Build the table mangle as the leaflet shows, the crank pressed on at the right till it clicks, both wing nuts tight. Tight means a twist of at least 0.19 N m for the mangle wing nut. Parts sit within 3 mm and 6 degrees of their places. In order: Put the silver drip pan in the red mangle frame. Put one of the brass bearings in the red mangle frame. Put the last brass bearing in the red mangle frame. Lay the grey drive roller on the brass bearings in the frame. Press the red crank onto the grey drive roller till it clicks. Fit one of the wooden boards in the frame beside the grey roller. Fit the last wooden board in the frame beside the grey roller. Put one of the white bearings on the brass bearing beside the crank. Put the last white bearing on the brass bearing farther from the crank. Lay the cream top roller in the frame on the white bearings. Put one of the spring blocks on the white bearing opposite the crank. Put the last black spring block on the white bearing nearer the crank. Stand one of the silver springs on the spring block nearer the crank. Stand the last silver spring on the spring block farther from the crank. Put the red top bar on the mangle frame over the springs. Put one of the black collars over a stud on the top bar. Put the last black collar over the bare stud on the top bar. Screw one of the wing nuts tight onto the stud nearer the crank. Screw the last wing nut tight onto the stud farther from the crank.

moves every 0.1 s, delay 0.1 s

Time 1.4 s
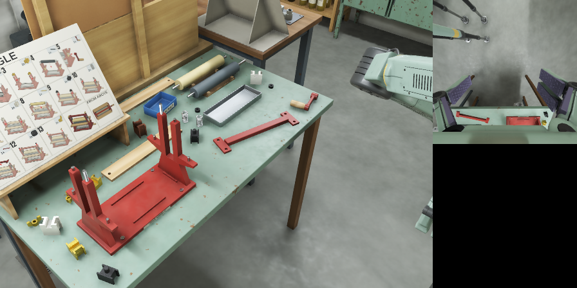C542 R604642365500600500435500424120e593623444

hold
R498501503
R496502508500501500500
R491504518500503500500
R485507528500505500500
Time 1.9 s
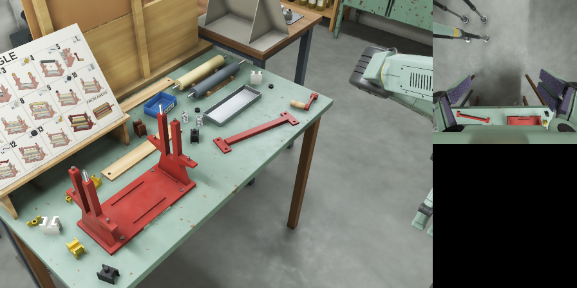C542 R603643368500600500434500425120e592624448

R479510538500507500500
R476512545500508500500
R474512548500509500500e508503552
R474513549501509500500e514499554
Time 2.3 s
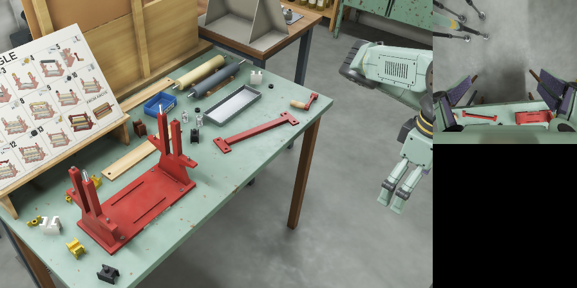C542 R592648386500600499426499433120e592628467

R474512549501508500500e515501549
R474513548500508499500e519500547
R477513547500509499500e520502544
R483514548501510500500
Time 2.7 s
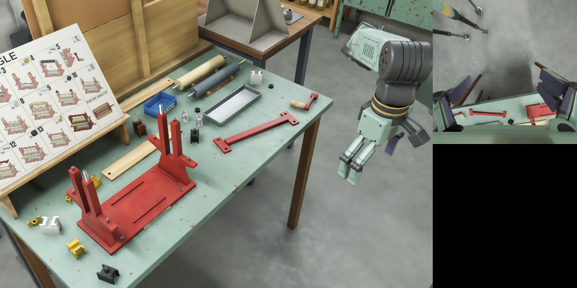C542 R582653406501600499418500443120e599629488

R495516546501510501500
R507518544501511501500e532501543
R518519544500512500500e540498545
R526519544500513499500e540505543
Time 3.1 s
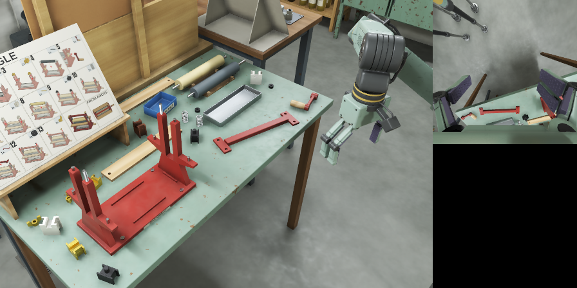C542 R583661426499600500410499457120e611631506

R529521543500513499500e538515541
R529521542501513500500e542514538
R530520542501513500500e554504535
R531521543500513499500e559506533
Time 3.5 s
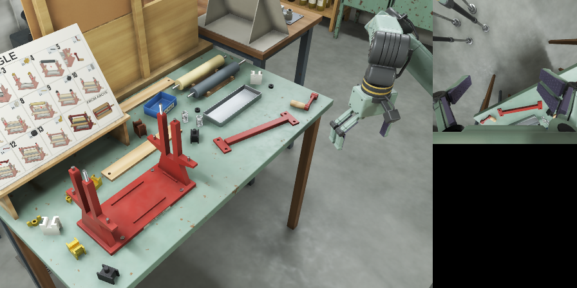C542 R595670444499600500403499475120e631636523

R530521542500513499500e559512529
R529521543500513499500e567508523
R529520542501513499500e570507518
R530520542501513499500e574504510
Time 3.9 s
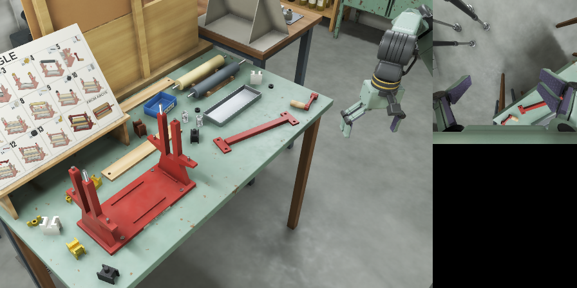C542 R608679463499600500400499494120e659640534

R530521542500513499500e575509504
R530521543500513499500e578508497
R529521543500512500500e571514491
R529520542501513500500e570511485
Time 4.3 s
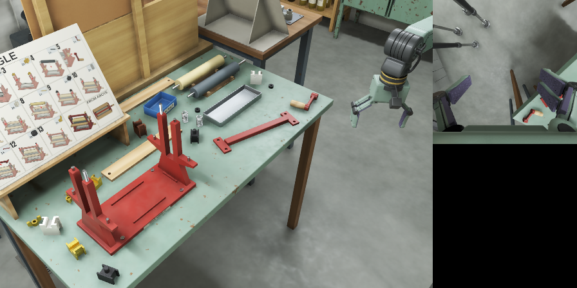C542 R620688481500600499401500513120e691644534

R530521542501513500500e567512479
R531521543501513499500e561517477
R529520542501513499500e552520477
R528520543501513500500e549506469
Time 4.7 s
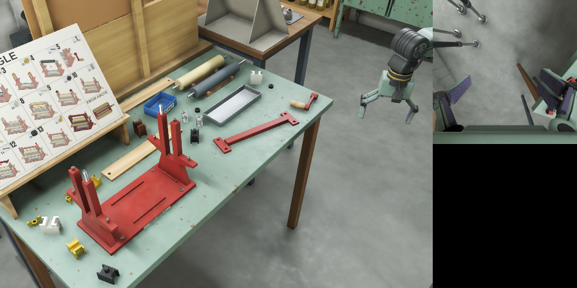C542 R632697499500600499405500532120e717652525

R530521544501513500500e546505467
R531521544501513500500e536513471
R529521543501513500500e528517476
R528520543501513499500e523517480
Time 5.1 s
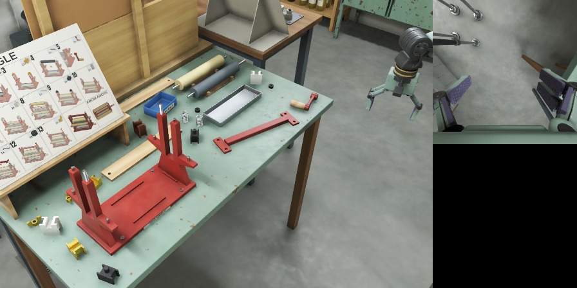C542 R645706518499600499413500549120e735657513

R527519540501512499500e518515483
R524517536501511500500e512511486
R518513528501508500500
R512509518501505499500
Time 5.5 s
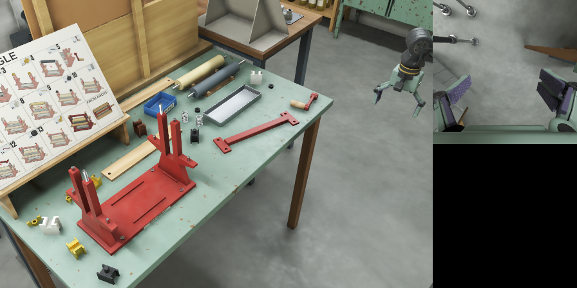C542 R655713533499600499422500563120e741662507

R506504510501503499500
R501501504
R500500501
hold
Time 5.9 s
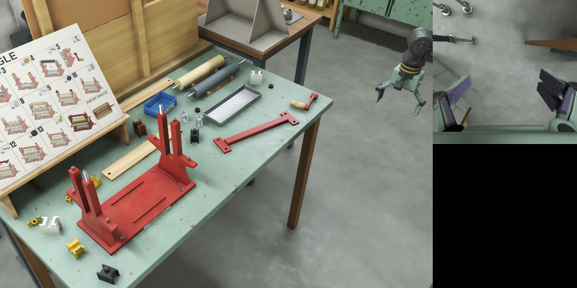C542 R657715535500600500424500565120e742663506

hold
B502501500
B506504500
B512509500
B519514500
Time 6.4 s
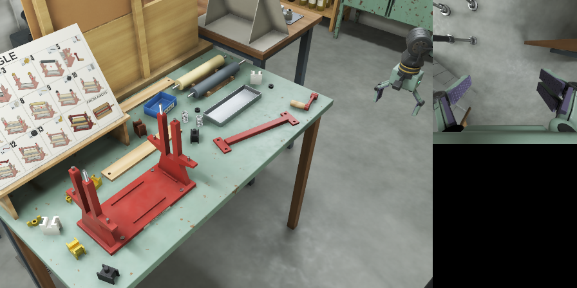C542 R654715535500600500424500565120e739663506

B525518500
B531521500
B536525500
B541528501
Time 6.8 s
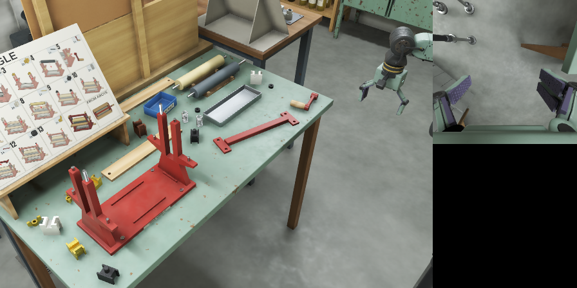C542 R638715537500600500424500565120e723663508

B545532501
B549534500
B553537500
B555539500
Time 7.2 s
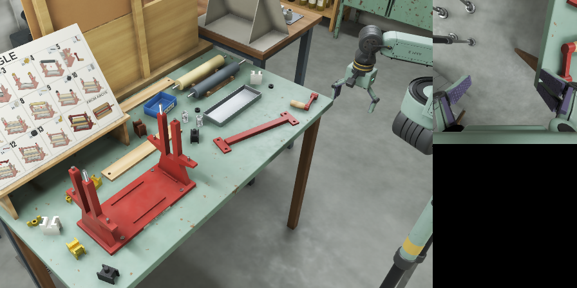C542 R613715539500600500424500564120e698663510

B558541500
B558541500
B561542501
B561542501
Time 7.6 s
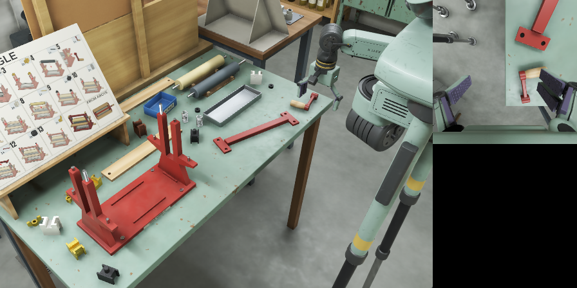C542 R582714542500600500424500564120e667663513

B559541501
B557541500
B556540500
B553537500
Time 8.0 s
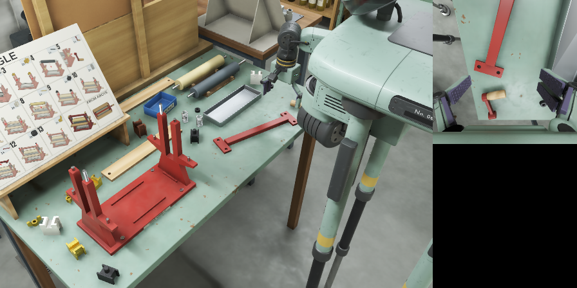C542 R552715544500600500423500564120e637663516

B551535500
B546532500
B542530501
B537526501
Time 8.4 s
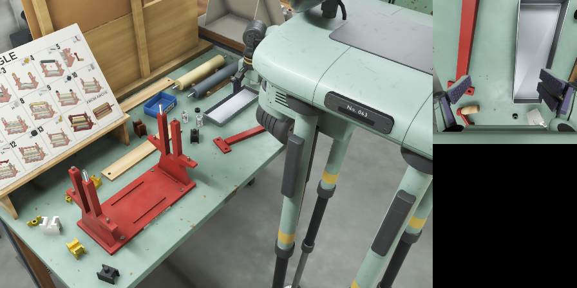C542 R527715547500600500423500564120e613663518

B532522500
B526518500
B521515500
B515510500
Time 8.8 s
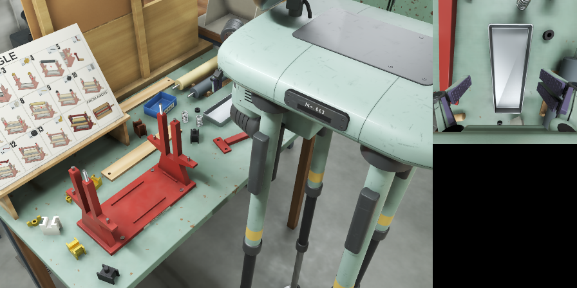C542 R513715548500600500423500564120e598663519

B508505500
hold
hold
hold
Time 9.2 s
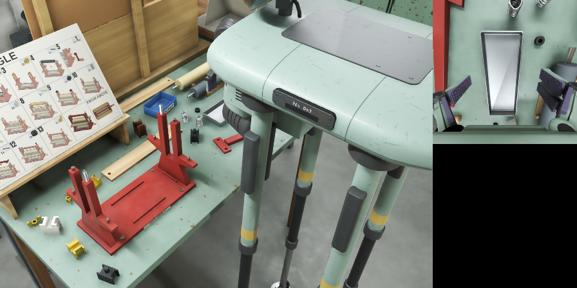C542 R511715548500600500423500564120e596663520

hold
hold
R498501495500500500491
R496503491
R495504489
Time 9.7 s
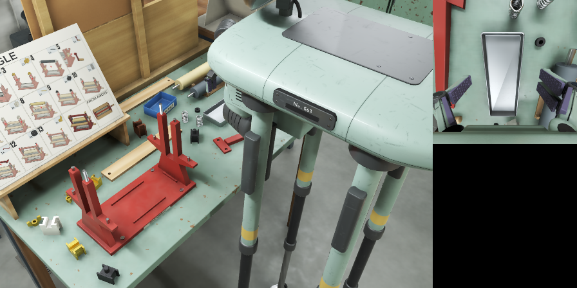C542 R510715546500600500423500564115e596663520

R495503489
R497502493
hold
R500500500
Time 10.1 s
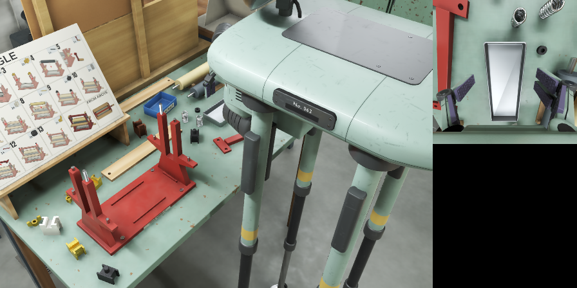C542 R509716543500600500423500564111e595663520

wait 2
R503500504
R506500508500500501500
R508499510
R508499509
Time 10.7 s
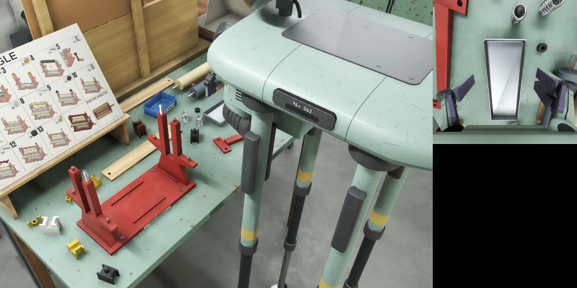C542 R510716545499600500423500564111e597664518

hold
hold
R500500500
hold
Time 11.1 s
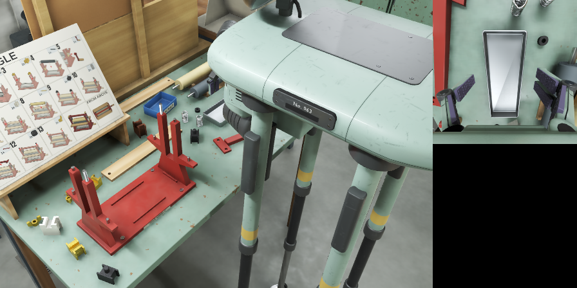C542 R512716547499600500423499564111e597664518

hold
R500503500
R500507500500501500500
R500513500
R500518500
R500518500
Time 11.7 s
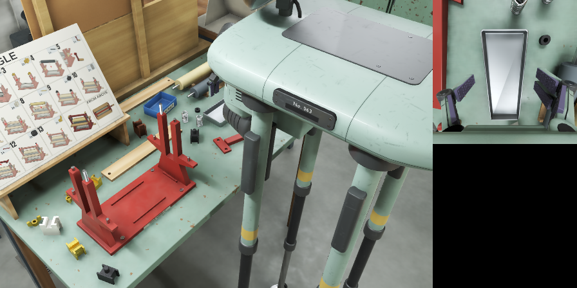C542 R512720547499600500424500565111e597666518

R501514500500500499500
R501510500
R500506501
hold
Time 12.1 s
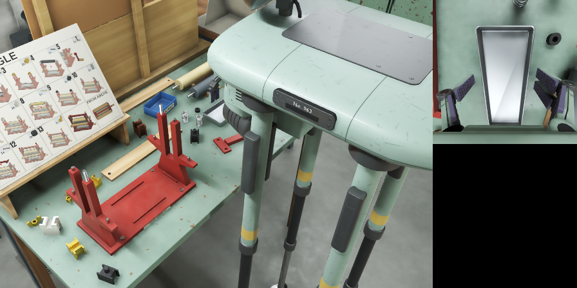C542 R512725547500600500424500565111e597668518

hold
R500500500500500500460
R500500500500500500460
R500500500500500500460
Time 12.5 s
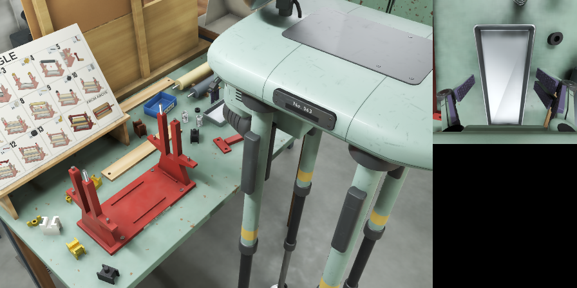C542 R512726548500600500424500565108e597668518

R500500500500500500460
R500500500500500500460
R500500500500500500460
R500500500500500500490
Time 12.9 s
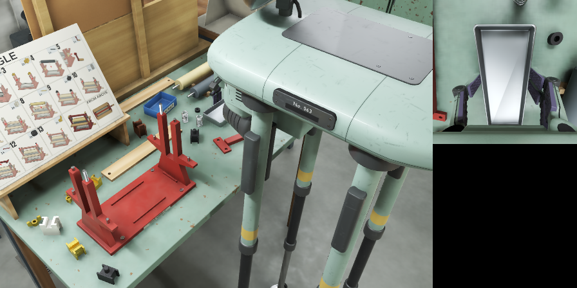C542 R512726548500600500424500565087e597668518

R500500500500500500490
R500500500500500500490
hold
hold
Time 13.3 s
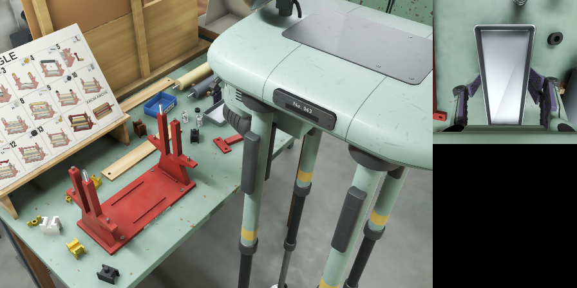C542 R512726548500600500424500565087e597668518

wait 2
R500491499
R499482498
R495477495
R489475490
R481475483
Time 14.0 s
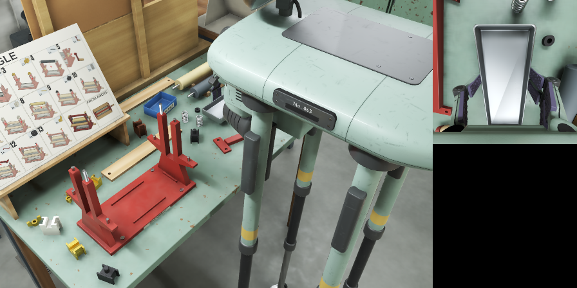C542 R511718546500600500424500565087e596663519

R474476476
R470474472
R467472469
R466472468
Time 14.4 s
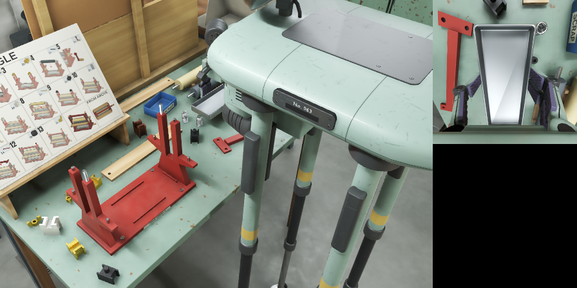C542 R500707535501600500424500565087e587655528

R466471468
R465471467
R465471468
R466472468
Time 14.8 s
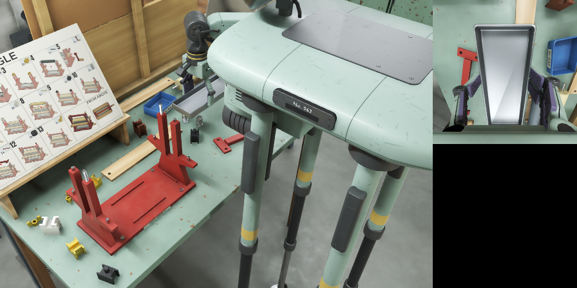C542 R485695521501600500424500565087e572643536

R465471468
R465472468
R465474468e450480511
R464479467e443491514
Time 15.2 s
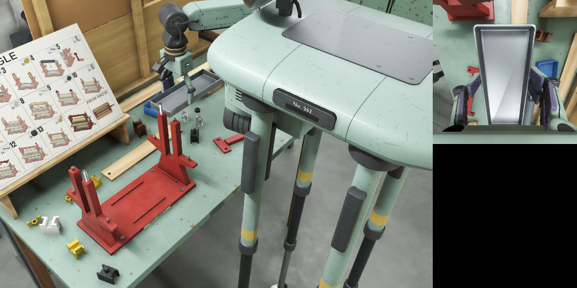C542 R471683507501600500424500565087e551631541

R463487466e437500515
R462495464500500500500e435499510
R461502463e432504506
R460506463e436501499
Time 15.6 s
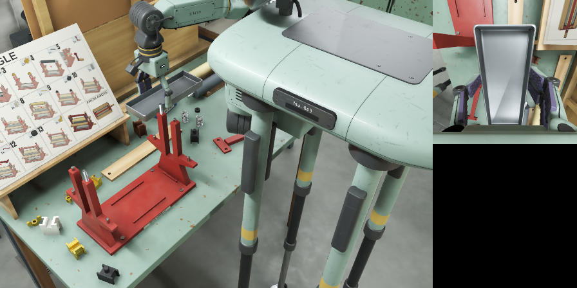C542 R456679492501600500424501565087e523630545

R461508463e438503494
R461508463e437506490
R460508462e440503485
R460508464e443507482
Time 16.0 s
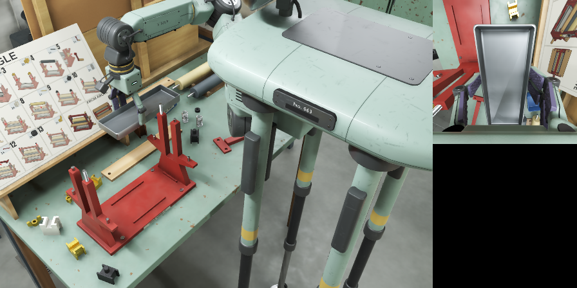C542 R439682476502600500424501565087e497631540

R460508464e443514480
R462508465
R466508469
R472510474
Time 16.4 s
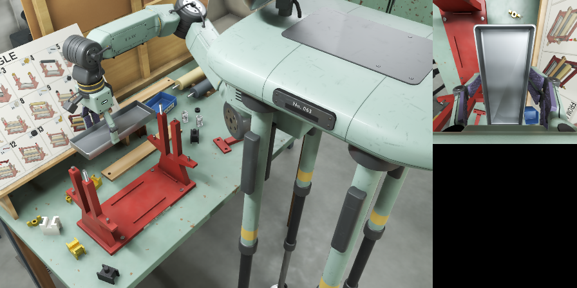C542 R423685460502600500424501565087e475635530

R480514482
R489518492
R495520498500500500500
R499513500
